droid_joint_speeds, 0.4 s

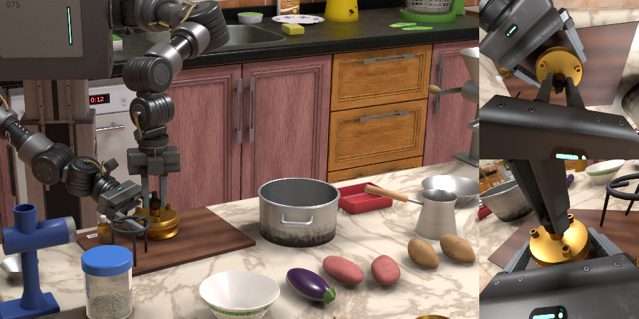R joints 62 -18 -117 45 13 -13 -93, 606 288 40, 54 78 -33, 82 -57 0, 105. L joints 93 28 -111 74 -71 8 143, 609 291 86, 0 0 -100, -11 99 0, 25. Torso joints 767. Camera 2256 311 759, -94 10 -33, 10 100 1

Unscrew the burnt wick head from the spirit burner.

[-0.02, -0.01, -0.01, -0.03, 0.01, 0.02, 0.00, 0.14, -0.07, 0.01, 0.13, -0.05, -0.08, -0.05, 0.85, 1.00, 0.007]
